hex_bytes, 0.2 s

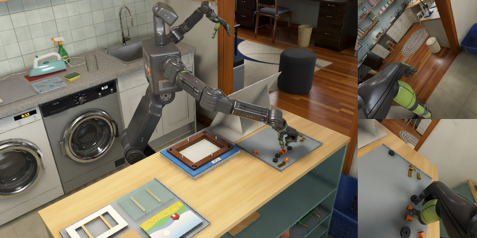R 462 1009 1426, 0 100 0, 85 0 52, 3, tips 15 34 124, 16 60 125, 6 43 74, -10 40 66, -21 39 60. L 246 730 2342, 0 100 0, -97 0 -26, 96, tips 15 12 123, 21 -106 124, 4 -106 125, -13 -107 122, -28 -104 102. Base. Camera 1061, -3 50 86, 100 6 0

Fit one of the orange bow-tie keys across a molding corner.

80080F8707FF7FE7E4F588008008008008008008008008008008008008008008008037FC801800800800000800800800800800800800800800800800800800800800800800800
